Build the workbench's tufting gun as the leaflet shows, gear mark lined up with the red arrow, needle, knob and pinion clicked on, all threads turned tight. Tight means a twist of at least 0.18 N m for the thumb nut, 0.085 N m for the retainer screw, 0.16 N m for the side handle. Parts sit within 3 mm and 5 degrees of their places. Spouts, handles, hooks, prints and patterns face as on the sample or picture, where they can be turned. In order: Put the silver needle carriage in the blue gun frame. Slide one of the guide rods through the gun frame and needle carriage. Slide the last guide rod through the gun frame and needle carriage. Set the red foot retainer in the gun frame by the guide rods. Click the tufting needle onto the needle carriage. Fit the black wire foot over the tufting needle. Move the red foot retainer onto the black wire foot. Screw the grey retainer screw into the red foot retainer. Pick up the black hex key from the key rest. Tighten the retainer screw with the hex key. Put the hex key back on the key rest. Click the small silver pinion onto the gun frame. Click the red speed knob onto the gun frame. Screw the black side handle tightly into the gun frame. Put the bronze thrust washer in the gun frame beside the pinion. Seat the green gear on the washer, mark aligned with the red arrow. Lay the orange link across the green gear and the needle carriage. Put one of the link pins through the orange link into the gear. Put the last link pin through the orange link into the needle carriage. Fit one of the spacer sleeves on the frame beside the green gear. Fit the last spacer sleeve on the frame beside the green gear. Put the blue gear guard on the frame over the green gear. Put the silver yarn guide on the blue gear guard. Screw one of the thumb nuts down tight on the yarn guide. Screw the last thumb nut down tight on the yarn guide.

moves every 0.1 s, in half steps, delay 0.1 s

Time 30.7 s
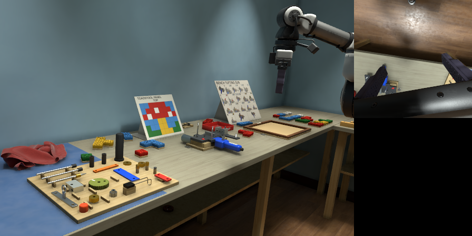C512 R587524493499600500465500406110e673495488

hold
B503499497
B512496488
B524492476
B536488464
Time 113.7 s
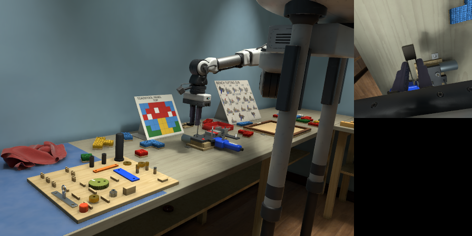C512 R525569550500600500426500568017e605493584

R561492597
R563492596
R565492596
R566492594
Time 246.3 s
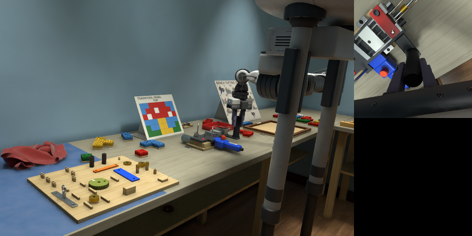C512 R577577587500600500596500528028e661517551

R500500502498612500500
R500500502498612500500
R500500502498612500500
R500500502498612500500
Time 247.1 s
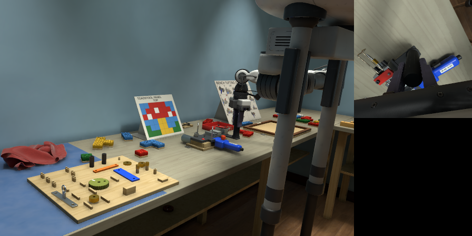C512 R577577587500600500529500404028e660513551

hold
R500502500500492500500
R500500500500456500500
R500500498500416500500
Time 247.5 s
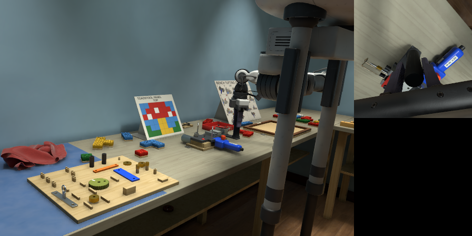C512 R577577587500600500518500402035e660516551

R500500500500394500500
R500500500500390500500
R500500500500388502500
R500500500500388502500
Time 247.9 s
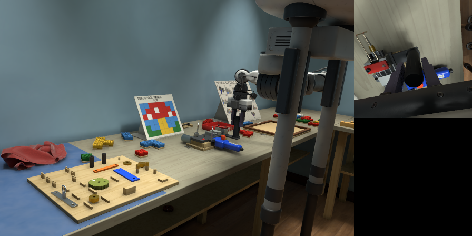C512 R577577587500600500575500434035e660516551

R500500500500388500500
R500500500500388500500
R500500500500388500500
R500500500500388502500
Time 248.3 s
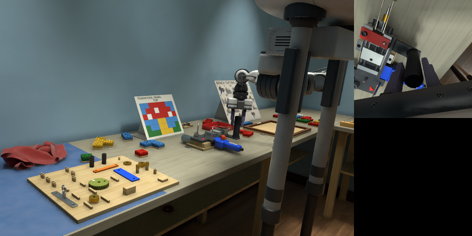C512 R577577587500600500600500507035e660516551

R500500500500388502500
R500500500500388500500
R500500500502388500500
R500500500500388500500
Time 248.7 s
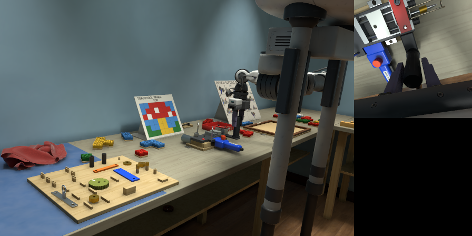C512 R577577587500600500566500575035e660516551

R500500500500388502500e502526500
R500500500500388502500
R500500500500388502500
R500500500500388500500
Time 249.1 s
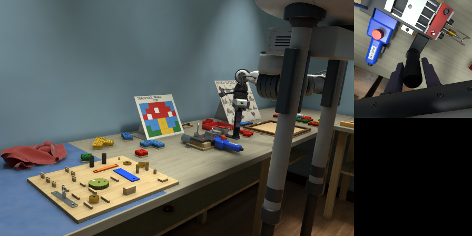C512 R577577587499600500493500600035e660519551

R500500500500388500500
R500500500500388500500
R500500500500388500500
R500500500500388500500
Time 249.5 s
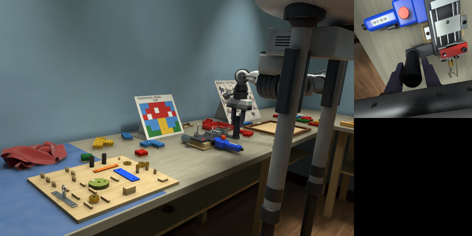C512 R577577587500600500424500565035e660518551

R500500500500388502500
R500500500500388502500
R500500500500388502500
R500500500500388500500
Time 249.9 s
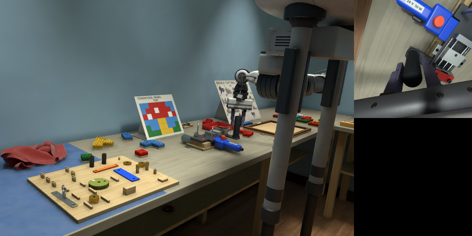C512 R577577587500600500400500492035e660518551

R500500500500390500500
R500500500502396500500e502506500
R500500500500432500500
R500500500500472500500
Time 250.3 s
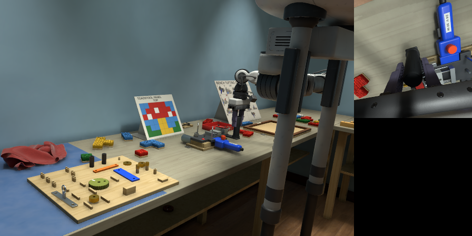C512 R577577587500600500434500425035e660518551

hold
R500500500500500500465
hold
hold
hold
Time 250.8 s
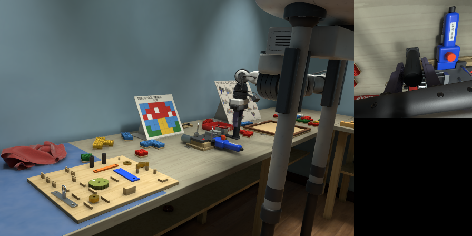C512 R577577587500600500444500417035e660518551

hold
hold
hold
hold
R500500500500544500500
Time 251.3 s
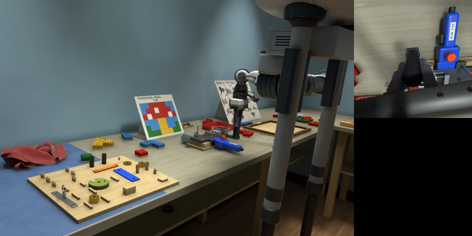C512 R577577587500600500444500417028e660518552

R500500500500588500500
R500500500500610500500e500502500
R500500500500612500500
R500500500500612500500
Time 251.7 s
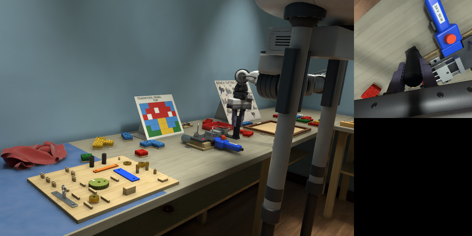C512 R577577587500600500408500462028e660518551

R500500500500612500500e500500500
R500500500500612498500
R500500500500612498500e500504502
R498500500500612498500
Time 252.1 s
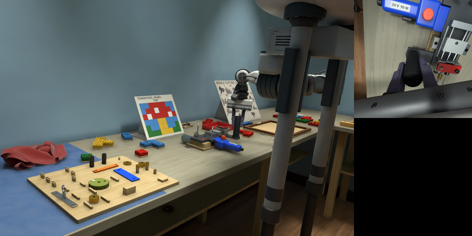C512 R577577587499600500408499539028e661518551

R498500500498612498500
R498500500498612498500
R498500500498612498500
R498500500498612498500
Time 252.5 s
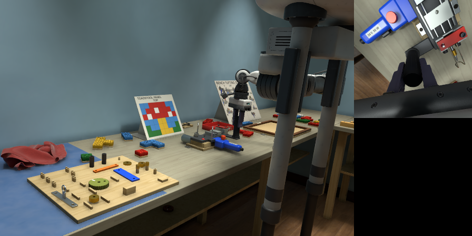C512 R577577587499600500463499593028e661518551

R498500502498614500500
R498500502498614500500
R498500502498612500500
R498500502498612500500
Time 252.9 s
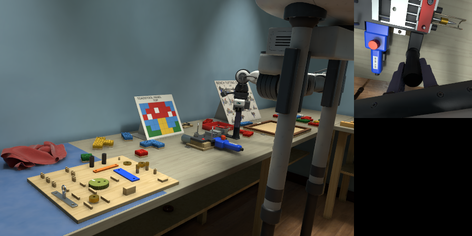C512 R577577587500600501540500592028e661517551

R498500502498612500500
R498500502498612500500
R498500502498612500500
R497500503498614500500
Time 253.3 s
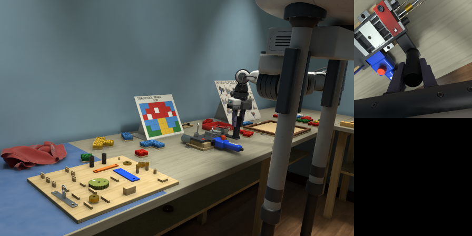C512 R577577587500600501593500537028e661515551

R500500502498616500500
R500500500500618500500
R498502500500618500500
R498502500500618500500
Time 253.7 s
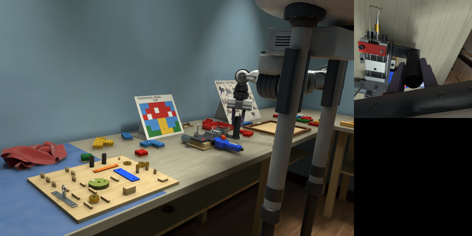C512 R577577587500600500592500461028e660513551

R498502500500610500500
R498502500500574500500
R498500500500534500500
Re499570504
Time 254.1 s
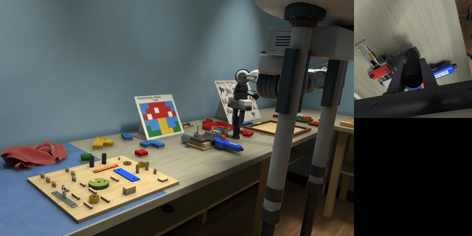C512 R577577587500600500554500416028e660511551

Re499568504
hold
Re499540504
R498500502500504500510
R498500502500504500508
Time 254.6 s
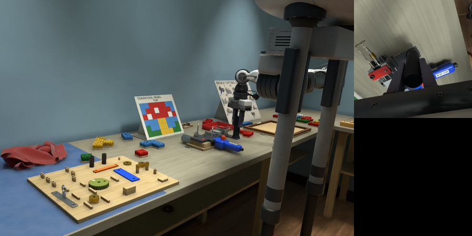C512 R577577587500600500554500416027e660513551

hold
hold
hold
hold
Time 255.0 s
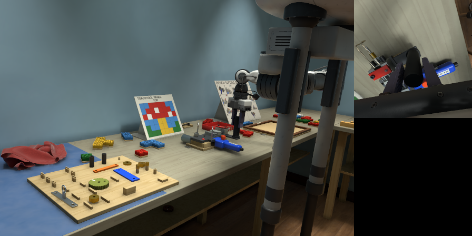C512 R577577587499600500553500415037e660514551

hold
hold
R500478500
R500454498
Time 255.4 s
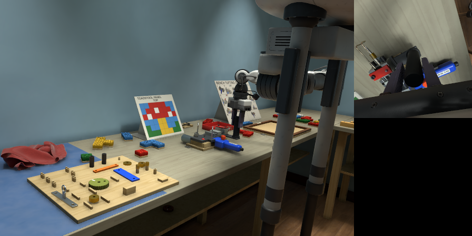C512 R577577587500600500552500415035e660514551

R500424498
R498408498498498500500
R489410494500496500500
R475428484500492500509
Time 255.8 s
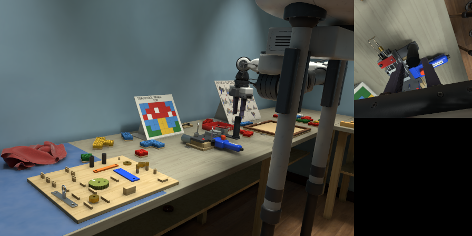C512 R576561587500600500553500415035e660507550

R453456469500488500500
R432482457498484500500
R416504445498480500500
R407518439500478500500e431494571
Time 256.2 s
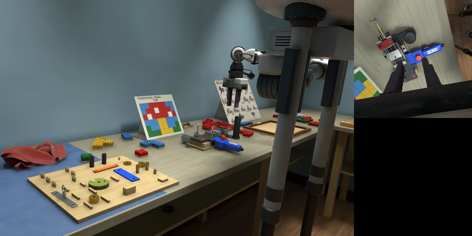C512 R566553580500600500560500420042e655500555

R405524436500478500500e420498575
R404524434500476500500e413496573
R406524435500476500500e399500568
R406524433500476500500e392496563
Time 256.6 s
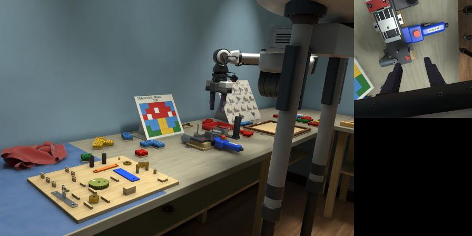C512 R546558567500600500573500431044e639498570

R406522433500478502500e384496555
R407522431500478502500e377502549
R407522431500476502500
R409524429500476500500
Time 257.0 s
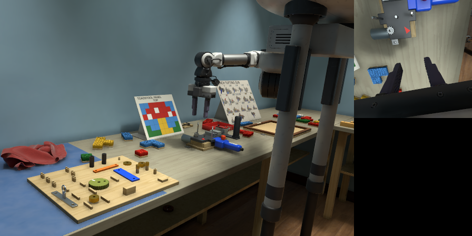C512 R527562553500600500583500444044e615498582

R411524430500476500500
R411522428500476502500
R412522426500476502500
R412522426500478502500e369518490
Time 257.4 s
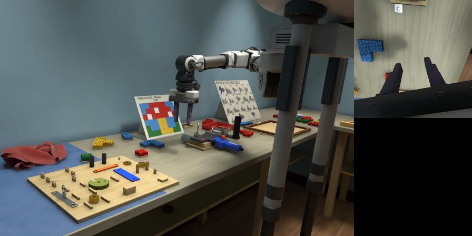C512 R508567538500600500591500459044e587498587

R412522424500478500500e367522479
R413524422500476500500
R413522422500476502500
R415522420500476502500
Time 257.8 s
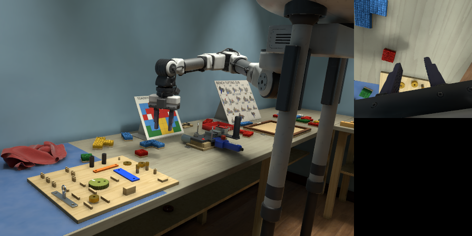C512 R490572522501600500597499475044e560502583

R417522421500476502500
R419524421500478502500
R424524426500480502500
R433526432500482502500
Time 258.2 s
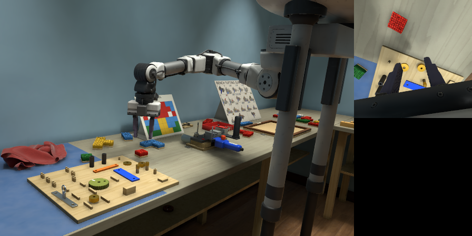C512 R473577506500600500600500490044e537505573

R449536450500486500500
R468544468500490500500
R485540486
R495528497
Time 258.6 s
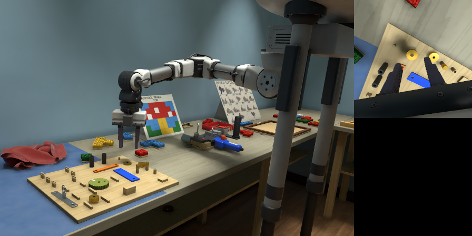C512 R464585497501600501600499500044e524510563

R500514502500500502500
hold
R500500500
hold
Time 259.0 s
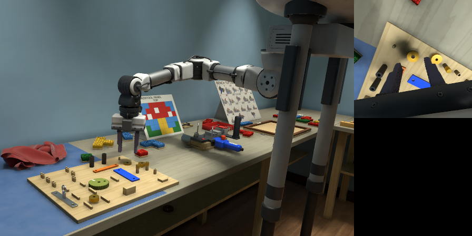C512 R463587497500600500600500500044e524512563

R500502498
R500518498
R500534500
R500544500
R500542500
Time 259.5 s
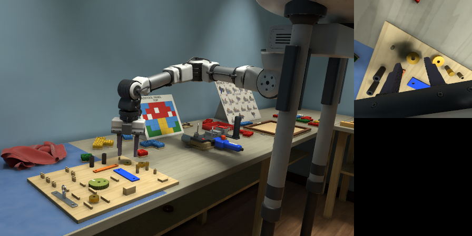C512 R463592497500600500600500500044e523514563

R500534500
R500522500
R500512500
hold
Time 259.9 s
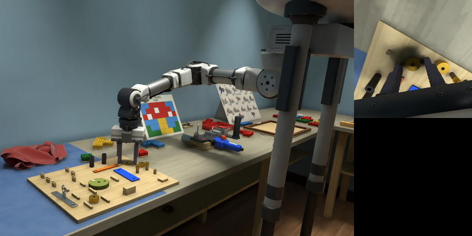C512 R464598497500600500600500500044e523517562

hold
R500500500500500500460
R500500500500500500460
R500500500500500500460
hold
R500498502500500500464
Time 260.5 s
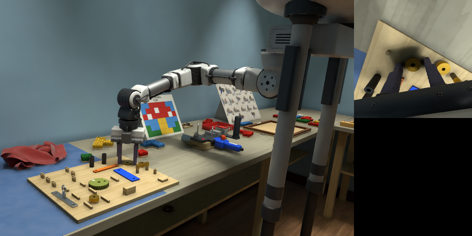C512 R463599497500600500600500500036e523518562

hold
R500500500
hold
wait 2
R502476500e503494505
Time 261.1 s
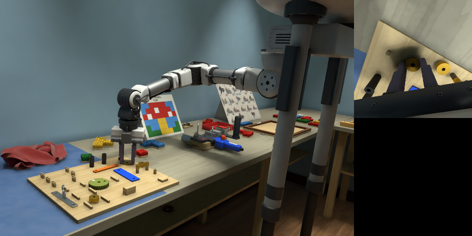C512 R463599497500600500600500500028e523518562

R503452503
R511430515500502500500
R525424526500504500500
R545434549500506500500
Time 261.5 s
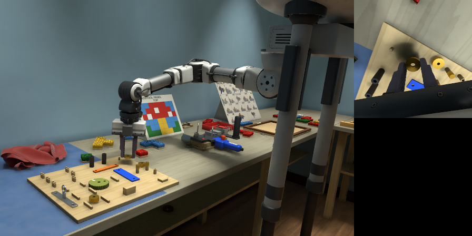C512 R464590498500600500600500500028e524514564

R561452567500508500500
R572466581500510498500
R578472584500512498500
R580476585500512498500
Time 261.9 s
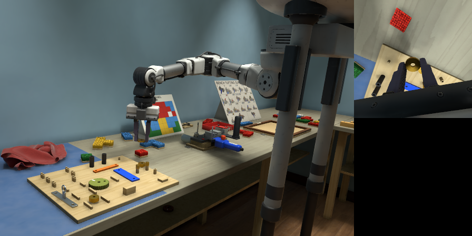C512 R476579510499600500600501494028e539507574

R579476587500512500500e616486550
R579476587500512500500
R579476587500512498500
R580478585500512498500
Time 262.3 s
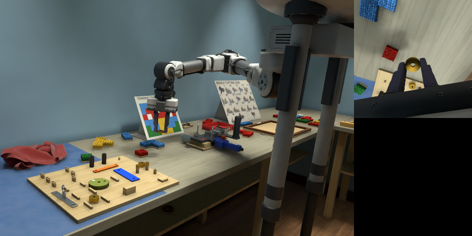C512 R492574528499600500599501485028e562503585

R578476584500512498500
R580476585500512500500
R579476587500512500500
R579478587500512498500e623496488
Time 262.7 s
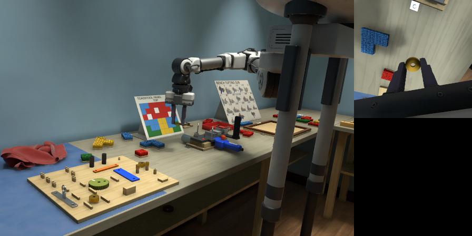C512 R508569545499600500597501477028e588500587

R577476586500512498500e617498480
R576476584500512500500e610500473
R576478584500512500500e603496467
R568494574500512498500e584504471
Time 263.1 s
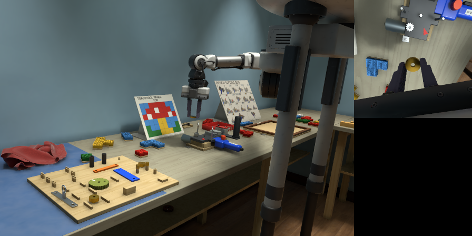C512 R525564563499600500595501469028e613499583

R556510563500510498500
R539540545
R527564528500504500500
R512576513
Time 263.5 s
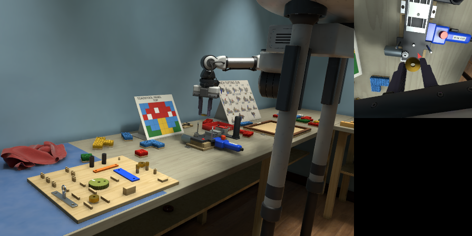C512 R537566576500600500593500462028e627501578

R503572505
R500554500
R500534500
R498514500
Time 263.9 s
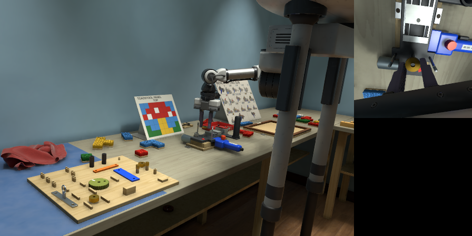C512 R538580578500600500592500461028e628508578

R498504500
hold
hold
R500510498
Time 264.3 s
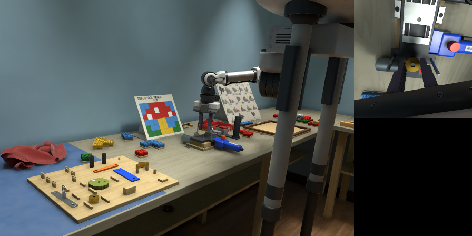C512 R538582577500600500592500462028e628509579

R502518498
R502522498
R500520500
R500520500502500500500
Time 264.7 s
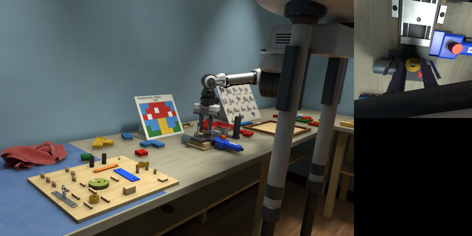C512 R538586577500600500592500462028e628510579

R500520500
R500516500
R500512500
R500508500
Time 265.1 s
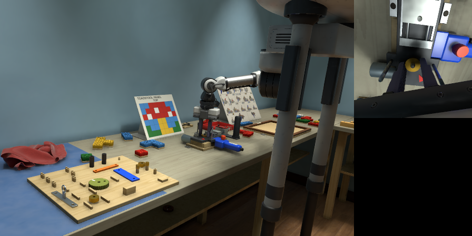C512 R538589577500600501592501462028e628512579

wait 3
R500500500500500500510
R500500500500500500509
hold
hold
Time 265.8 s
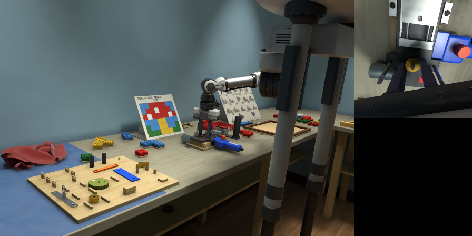C512 R538590577500600501592501462028e627513579

hold
hold
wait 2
R500478500
R500454500
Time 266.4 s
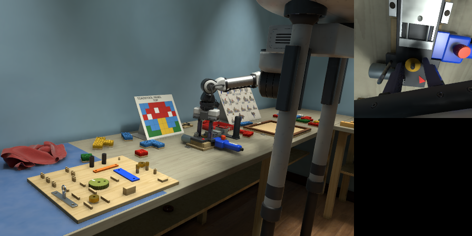C512 R538590577500600501592501462037e627513579

R500422500
R498404498e508456492
R496400491e502456492
R490410481498498500534
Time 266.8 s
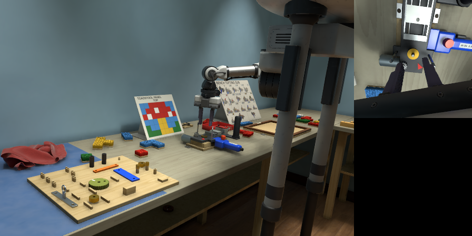C512 R538573577499600501592501461037e629506578

R475434464498494500500
R461460444500492500500
R447488423500492500500
R439506411500490500500
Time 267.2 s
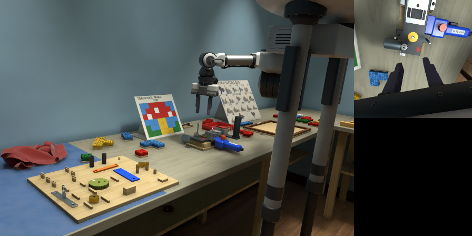C512 R532561568499600501594501465047e624498579

R434514406500488500500e399498531
R435514404500488500500e392500528
R435514404500490500500e385502522
R435514404498490500500
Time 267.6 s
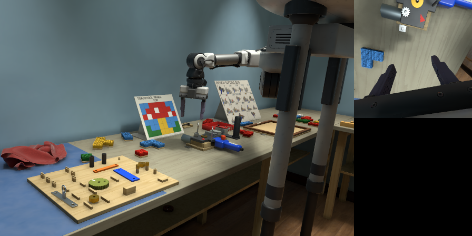C512 R519564549500600501596501472071e604497585

R435514404498488500500
R435512404500488500500
R435512404500490502500
R435512404500490502500
